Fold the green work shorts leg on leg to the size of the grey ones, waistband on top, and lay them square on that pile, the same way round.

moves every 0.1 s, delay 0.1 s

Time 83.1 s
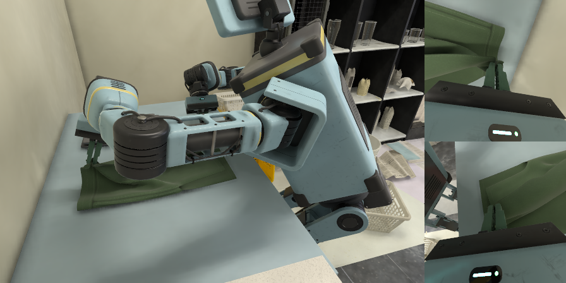C531 R495614468518570431403500475004e518601571 L414612420466593483410463477004e469561361

hold
hold
R500500501
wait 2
R500500500
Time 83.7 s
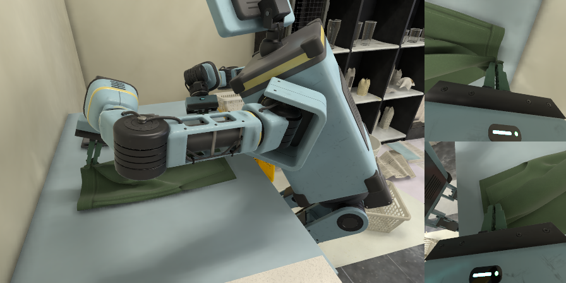C531 R496614468518570431403500475004e518601571 L414612420466593483410463477004e469561361

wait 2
R500501502499500500500 L500502501498499499500
R499503504498500499500 L500504502495498498500
R499504506498500499500 L499505503493498497500
R499504507498500499500 L498505503492498497500
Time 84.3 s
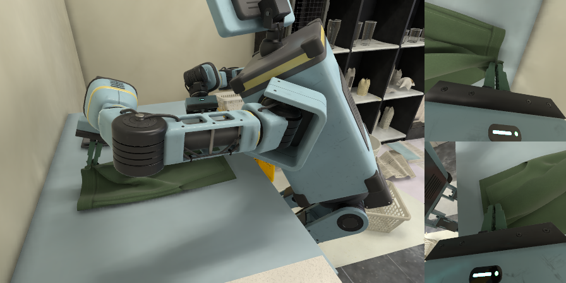C531 R495615469518568429403500475004e519602571 L414613420469592478410464477004e467561363

R499504507497500499500 L499506503492497497500
R499505507496500499500 L499507504491497497500
R498506508497500499500 L499507504490497496500
R498506509497500499500 L499507505490496496500
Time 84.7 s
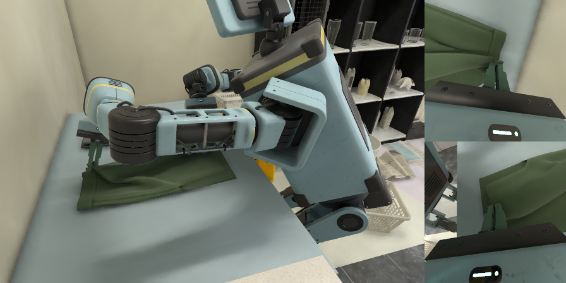C531 R495617472519565426403500475004e523605574 L413616422475590464409466478004e463561372

R498506509496500499500 L499508505490496495500
R498506509496500499500 L499508505489497495500e492497529
R498506509496500499500 L499507504489497496500e493493530
R499506509496500499500 L499506505489496496500e494492533
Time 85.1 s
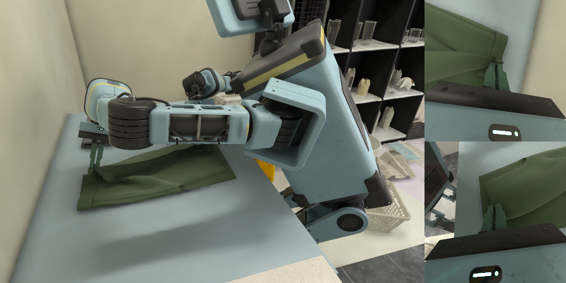C531 R494619475520561423403500475004e527608576 L413619424483585451408468478004e459561384

R499506509497500499500 L498507505490496495500e496495531
R498506509497500499500 L498507505490497496500e496502529
R498506509497500498500 L499507504490497496500e496507527
R498505508497500499500 L499506504491497496500
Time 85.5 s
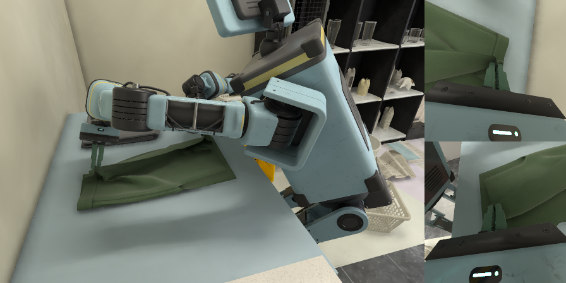C531 R493622480520555419403500475004e532611579 L412623426492576435407471477004e457559397

R499505507497500499500 L499505504492497496500
R499505506497500499500 L499505503492498497500
R499504506497500499500 L499504503493498497500
R499503505 L499504503494498498500
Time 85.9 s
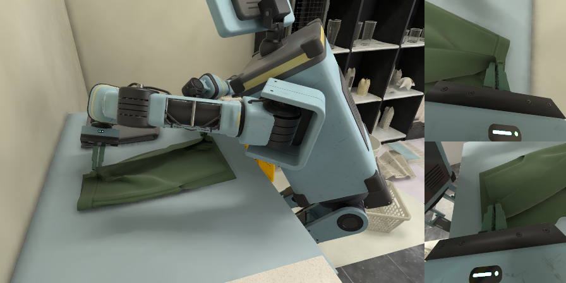C531 R492625483521551417403500475004e535614580 L412625428499568426407473476004e456563408

hold
L500501500499500499500
hold
hold
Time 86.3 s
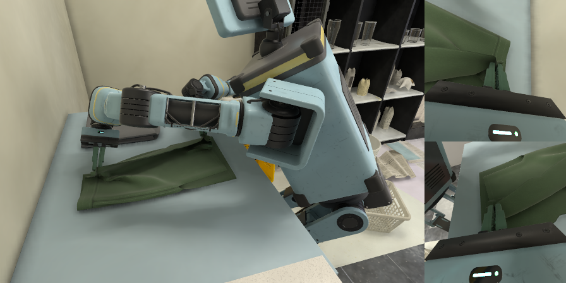C531 R492625484521550416403500475004e536614580 L412626428502564424406474476004e457566413

hold
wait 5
R500500503 L499500501
R499501505499500500500 L499501503500501501500
R498501506 L499502505
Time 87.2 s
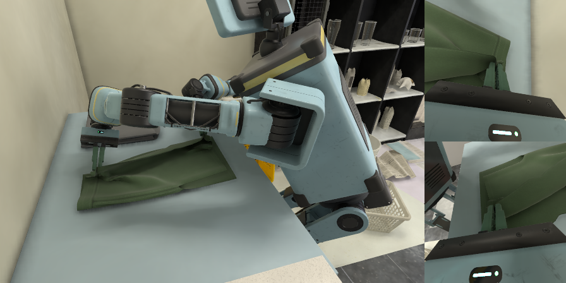C531 R492625484521550416403500475004e536614580 L411626428502565424406474476004e457566413

R498501507499500499500 L498502505499500501500
R498501508 L497502505499500502500
R498501509 L497502506
R497501509499500500500 L498501506500500501500
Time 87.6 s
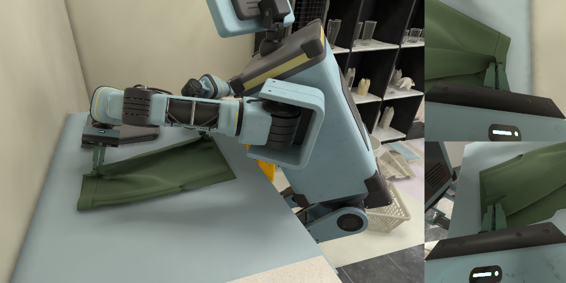C531 R491626488521549415403500475004e538615581 L411627431500564423407472476004e457567416

R497501508 L498502506500500501500
R498501508 L498502505
R498501507500499499500 L498502505499501502500
R498501506 L498501504
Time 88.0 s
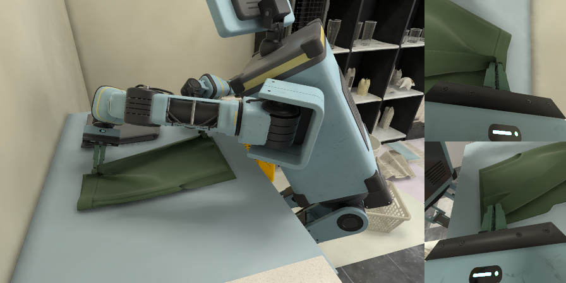C531 R490626491521548415403499475004e539615582 L410627433500564423407471476004e457568419

R498500505499500500500 L498501503
L499501502
hold
R501500501
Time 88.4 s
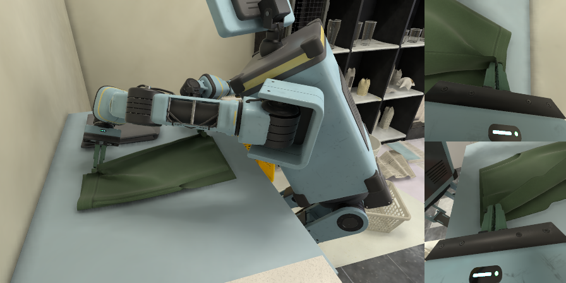C531 R489626493522547414403499475004e540615582 L409628435498563423408469477004e458569421

hold
hold
R500500500
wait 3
R502500501500500500508 L499500500500499500510
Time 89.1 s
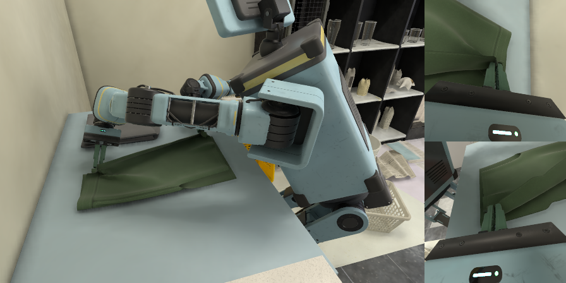C531 R489626493522547414403499475004e540615583 L409628435498563423408469477004e458569421

R503500502500500500521 L498500500500499500520
R503500503 L498500501
R503500502500500500515 L498500501500501500513
R503500502 L498500501
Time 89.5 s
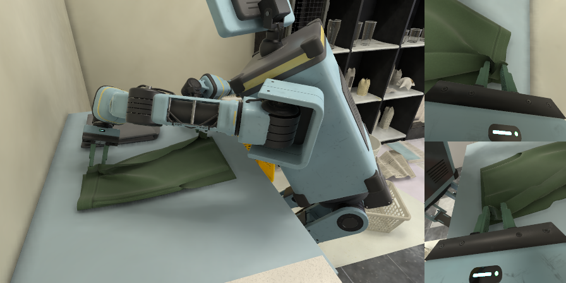C531 R491626494522547414403499475032e541615583 L409628435499563423408469476031e458570422

R502500502500500500512 L498500501500500500512
R503500502 L498500500
R503500502501500500505 L497500501500500500506
R500499506e501494504 L497499503501500500500
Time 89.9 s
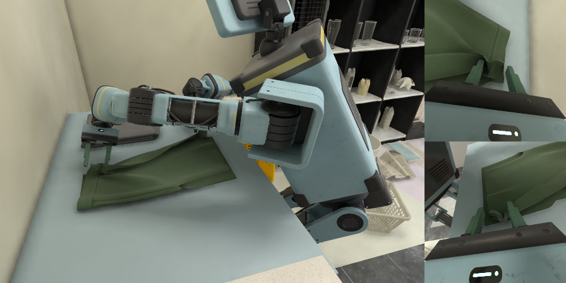C531 R492626495522547414403500475055e542615584 L408628435499564423408469476055e458570423

R497499510502500500500 L498498506502501501500
R496499513503500501500 L498497508503501501500
R497498514504500501500 L498495510503501501500
R496496515505500501500 L498494510504501501500
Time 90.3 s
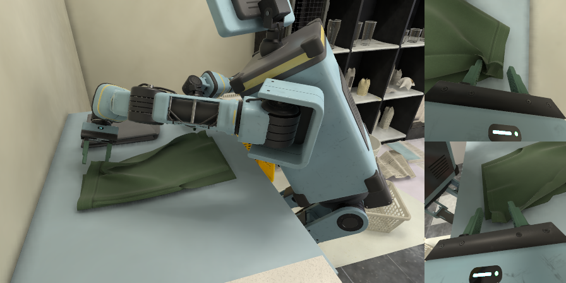C531 R491626498522550416403500475055e543612586 L407627437497566425408469476055e458570424

R496495515505500501500 L498493510504502501500
R496494513505500501500 L498492509504502501500
R497493511505500502500 L499491508504501501500
R498492507507500502500 L500491505506501501500
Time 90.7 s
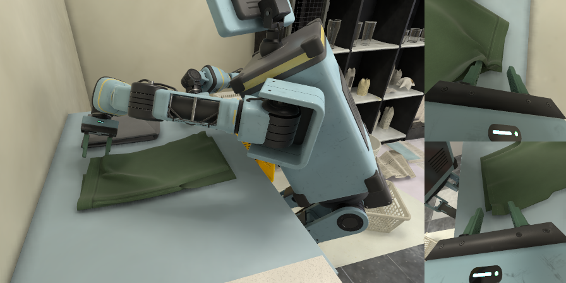C531 R489623505520557420403500475055e543608588 L406623442494570429408469477055e459567425

R498491504509500502500 L500491504508502502500
R498490502512500503500 L501489503510503502500
R497489502514500504500 L503488503511504501500
R496488501515500504500 L504487503512504501500
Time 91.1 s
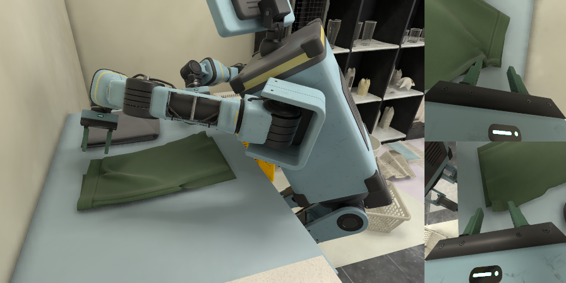C531 R488619507518569430403500475055e539603589 L406619444490579439408470476055e458562419

R496487500515500504500 L505487503512503502500
R495485499514500504500 L505486503511503502500
R494484499513500504500e481475493 L506486503510503501500
R495485498512499503500 L506487503509503501500
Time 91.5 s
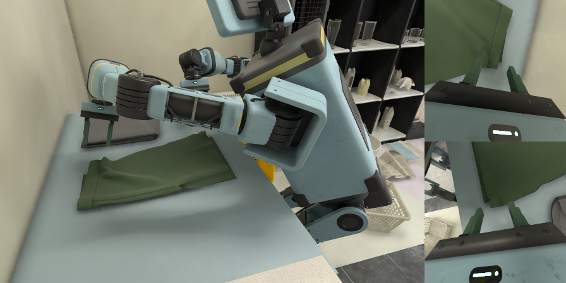C531 R486613507513584447403500475055e532594587 L408613446485588454407472476055e458556407

R496485497511499503500 L505487503509502501500
R496487497510500503500 L505489502508502501500
R496489497508500502500 L505490501506502501500
R498493498504500501500 L503495501504501500500
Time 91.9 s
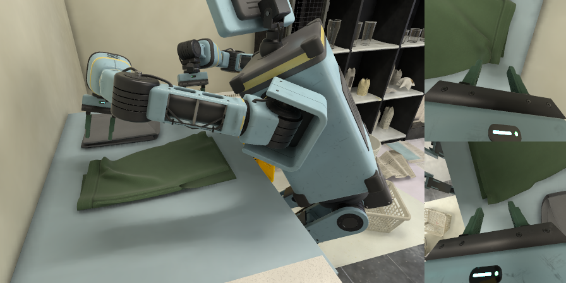C531 R484606506510592462403500475055e524584584 L411607447482592466407473476055e458553399

hold
hold
R500500500500500500500 L500500500
R499500499500500500509 L502500499500500500508
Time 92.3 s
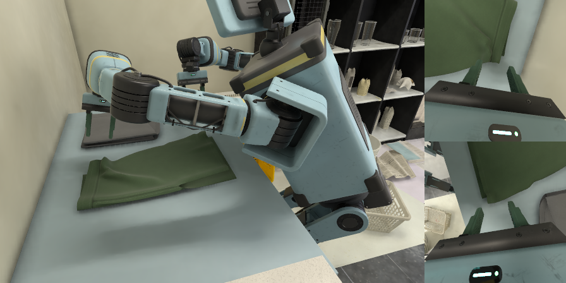C531 R484605506509593464403500475055e523582582 L411607447482593469406474476055e459552397

R495501494 L510501496499500499500
R491502489 L519501492499500498500
R488503485 L526502490499500497500
R486503483 L529503488499500497500
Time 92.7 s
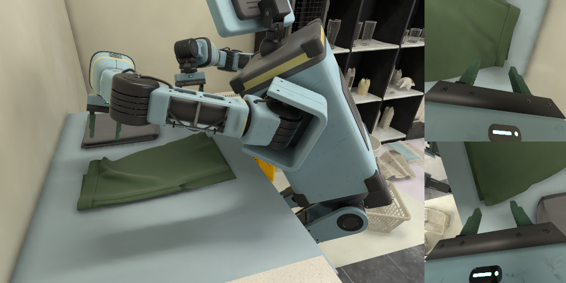C531 R481606502509593464403500475064e520582580 L417607445484593468406476476063e459552393

R485504483 L532504488499499496500e505496481
R485506482 L534504487499499496500
R484507481 L534505487499499496500
R484507481 L534507487499500495500
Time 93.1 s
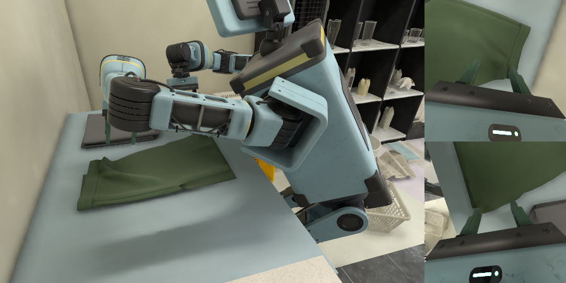C531 R475608495510593464403500475064e514583573 L432609439489593466405480476063e461551385

R484508481 L534508487498500495500
R484510481e489499482 L533509488498499495500e505497488
R486510482 L531509489499499494500e506492489
R487510483 L529509489499499494500e505495491
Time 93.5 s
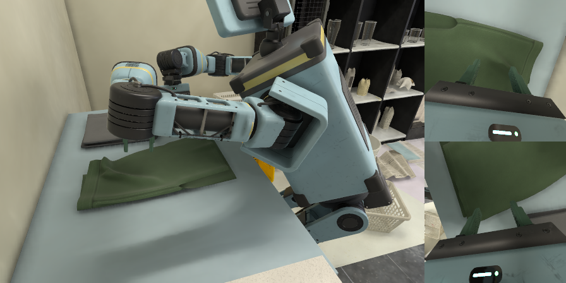C531 R468612487510593464403500475064e509583564 L445612434495593464404485476063e463551378

R488511484 L526510490498499495500
R489512486 L523511492498500495500
R490512488 L520512493499500496500
R491513488 L518513493499500497500
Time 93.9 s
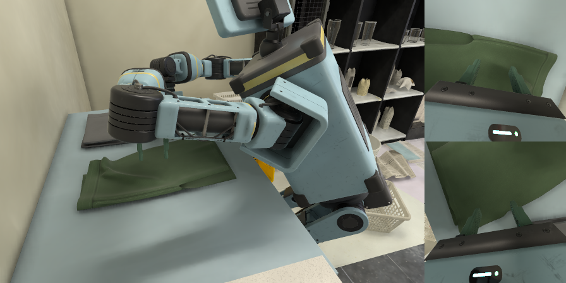C531 R463616480510593464403500475064e505584557 L457616429502592462403492476063e464551375

R493513489 L516514494499500497500
R494514490 L514514495499499497500
R494515491 L512515496499499497500
R494515493 L510515497499500498500
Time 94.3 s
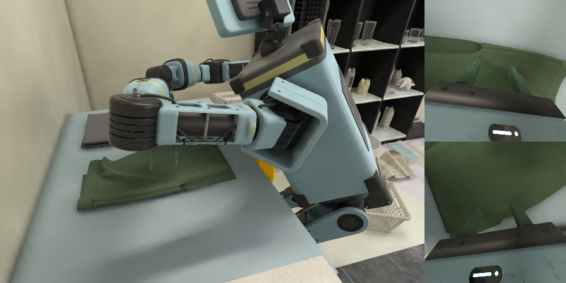C531 R459623475510593464403500475064e504587552 L465623426507592460403497475063e464555373

R496514494 L508514497499500498500
R497513495 L506513498
R498511496 L505512498500500498500
R498509497 L504510499
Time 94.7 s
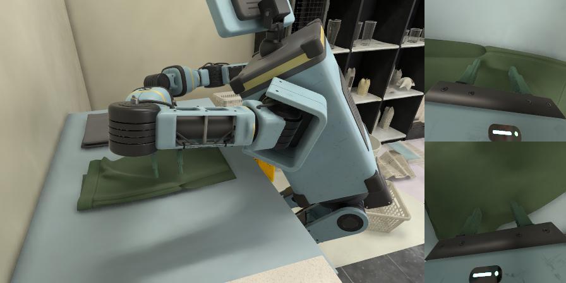C531 R457629473510593464403500475064e503590549 L468628425509591459403499475063e463558373

R499506498 L502506500
hold
hold
hold
R497501501 L500502500
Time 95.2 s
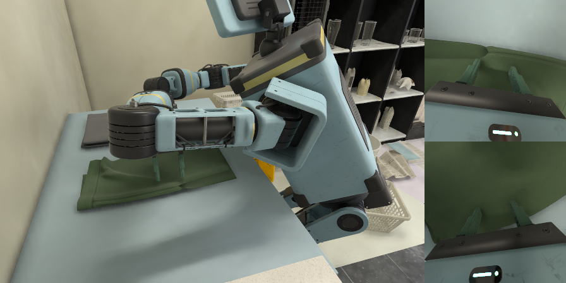C531 R457631472509593464403500475064e503591548 L469631425510591459403500475063e463560373

R494503502 L499505500
R494505503 L499507500
R495506503 L500507501e499500503
R497507502e500500500 L500507501
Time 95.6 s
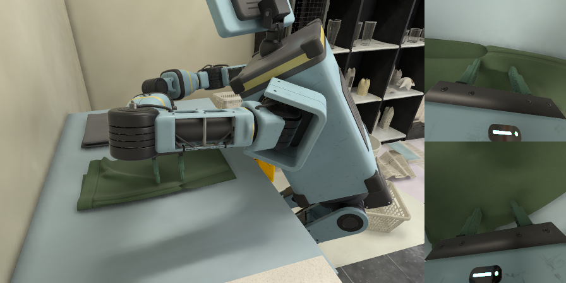C531 R455633473509593464403500475064e503592547 L469634425510591459403500475063e463561373

R499507501 L500507501
R499506500 L500507501
R500507500 L500506500
R500504501
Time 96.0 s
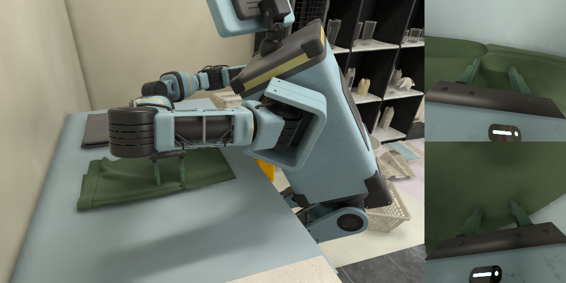C531 R454635473509593464403500475064e503592547 L469636425510591459403500475063e462561375

L500504500
hold
hold
R500504500500500500494 L500504500500500500494
hold
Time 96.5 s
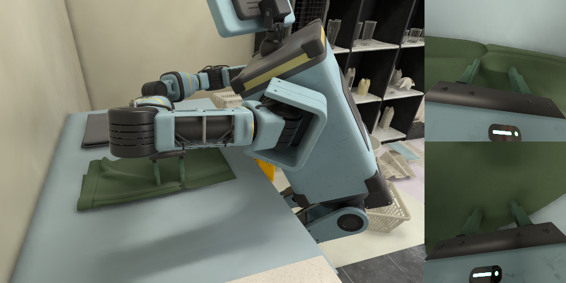C531 R454636473509593463403500475063e503592547 L469636425510591459403500475061e462561375

L500504500
hold
R500504501501500500494 L500504500500500500494
hold
R499504500
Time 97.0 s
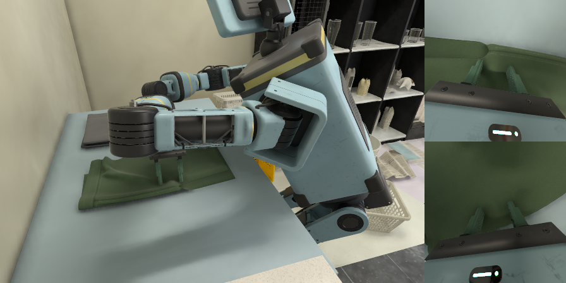C531 R454636473510593464403500475053e503592547 L469636425510590459403500475052e462561375

hold
R499504500500500500493 L500504499500500500494
hold
hold
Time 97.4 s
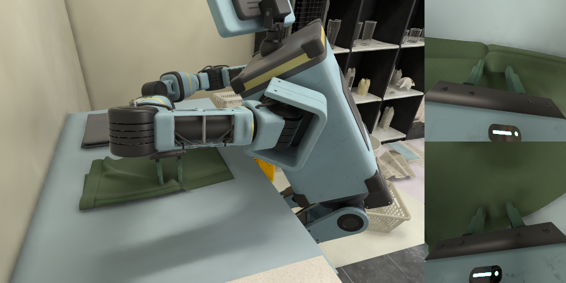C531 R454636473510593464403500475046e503592547 L469636425510590458403500476047e462561375

hold
R499504501500500500494 L500504499501500500493
hold
hold
hold
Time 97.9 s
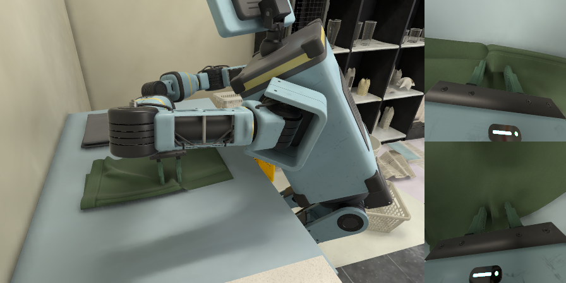C531 R454636473510592463403500474041e503593547 L469636425510591459403500476041e462561375

R500504500501501501494 L499504499500500499493
hold
hold
R499504500
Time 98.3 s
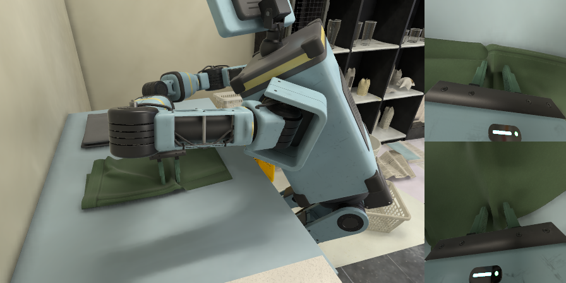C531 R454636473509593464403500475035e503593547 L469636425511591459403500476034e462561375

R499504500500500500493 L500504499500500500494
hold
hold
hold
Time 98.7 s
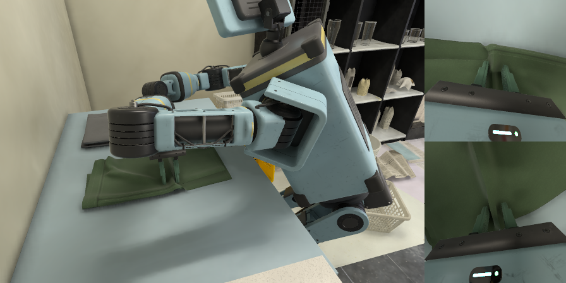C531 R454636473509593463403500475029e503593547 L469636425510591459403500476029e462561375

R500504500501500500494 L500504499500500500493
hold
hold
hold
R500504500500500499493 L500504499500499499493
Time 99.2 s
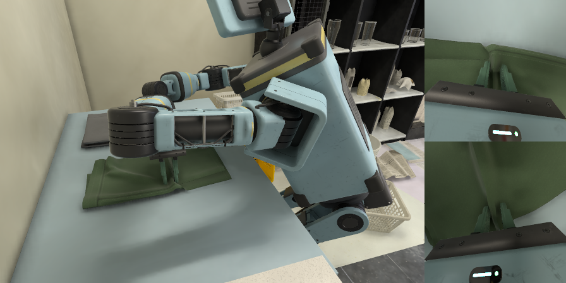C531 R454636473509593464403500475024e503592547 L469636425510591459403500476023e462561375

hold
L500504499500500500500
R500504501
R500504501500500500493 L500504499500500500493
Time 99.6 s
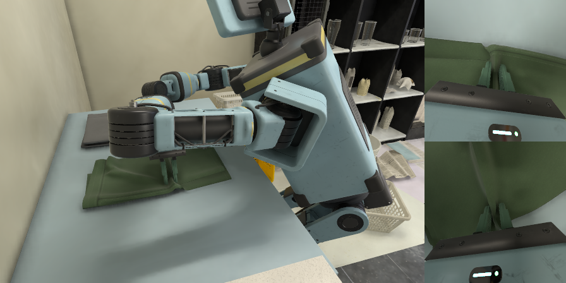C531 R454635473509593463403500475018e503592547 L469636425510591459403500475018e462561375

hold
hold
hold
R500504500501500499494 L500504499500500499495
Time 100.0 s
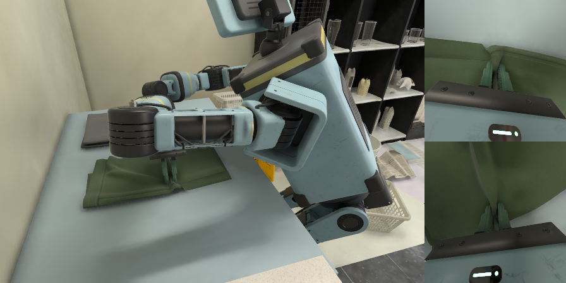C531 R454635473509593463403499475014e503593547 L469636425510591459403500475013e462561375

hold
L499504499500500500500
hold
R500505501501500500495 L500504499500500500495
L500504499500500500495
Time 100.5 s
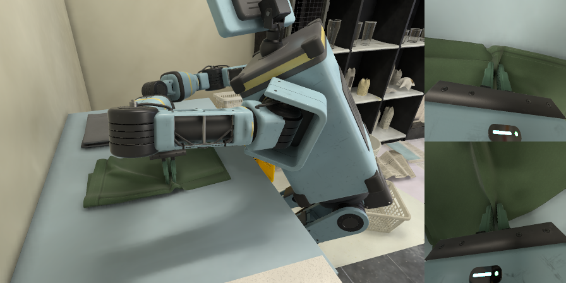C531 R454635473509593463403500475011e503592547 L469636425510590459403500475009e462561375

R500505500500500499495
R500505500500500499495
hold
hold
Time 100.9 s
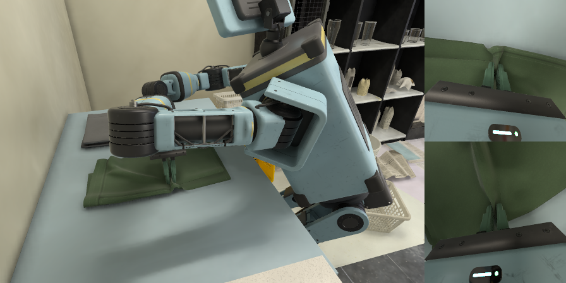C531 R454635473509593463403499475009e503593547 L469636425510590459403500475007e462561375

R500500500 L499498499
R500494500 L499493499
R500489499 L499488499
R501486499 L500485499
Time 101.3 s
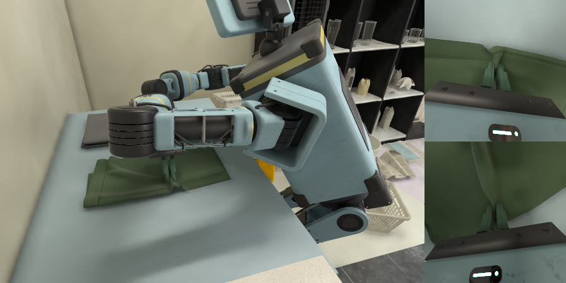C531 R454633473509593464403500475008e503592547 L469634425511590459403500475007e462560375

R501482499 L500482499
R500481499 L500481499
R499479499 L500480499
R500478499 L500479499
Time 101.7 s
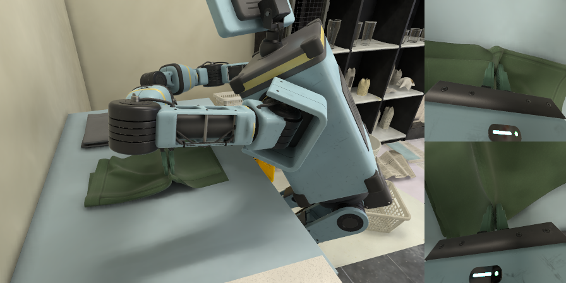C531 R454627472509593464403500475007e502588547 L468627425510591459403500475007e464557373

R500478499 L500477499
R500478499e497484498 L500478499
R500477499 L500478500
R500477499 L500478499
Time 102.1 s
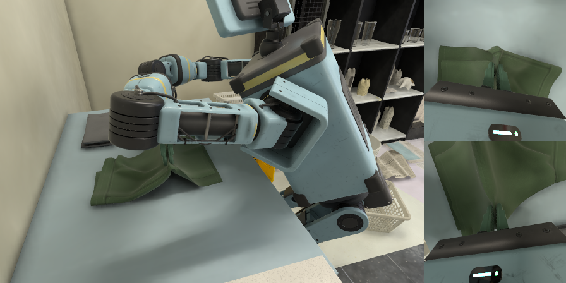C531 R454615472509593464403500475007e501583546 L468616424510591459403500475007e465553371

R500478499 L499478499
R499479499 L500478499e505487498
R499480499 L500479500
R500480499 L500480500
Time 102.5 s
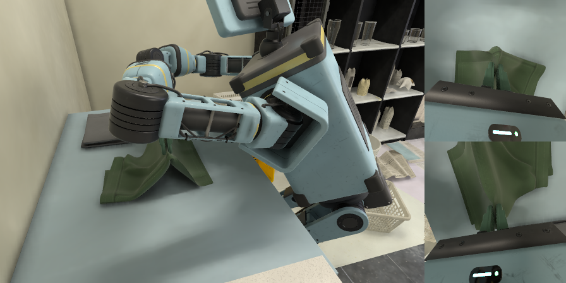C531 R454606471509593463403500475007e500577545 L468606424510591459403500475007e467548370

R500482499 L500482499
R500484499 L500484499
R500486500 L500486499
R500488500 L500488500
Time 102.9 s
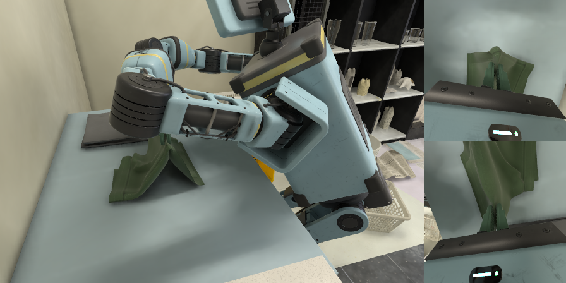C531 R454599471509593463403500475007e500573543 L468600424510591459403500475007e469545370

R500493500
L500498500
hold
L500500500
R500500500
